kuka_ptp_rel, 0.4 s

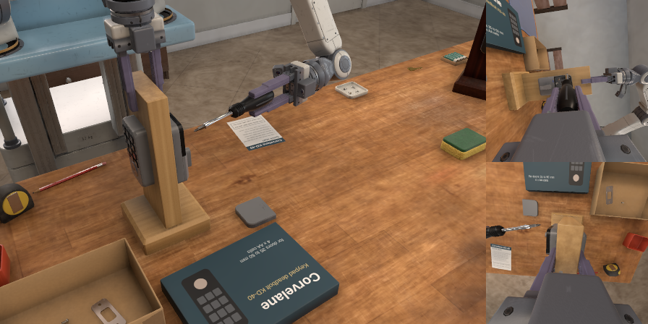R joints -24 30 88 0 62 24, 711 8 284, 1 0 -100, 0 -100 0, 35. L joints 35 66 88 69 100 -67, 721 221 222, 21 -98 0, -3 0 100, 29. Torso joints 726. Camera 1365 -193 649, -69 41 -60, 52 86 -1

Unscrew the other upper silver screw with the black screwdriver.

R: GRIP(25.1)
L: PTP_REL {A1 -2.63, A2 -1.04, A3 2.71, A4 1.39, A5 -1.46, A6 -1.69}
L: GRIP(18.9)
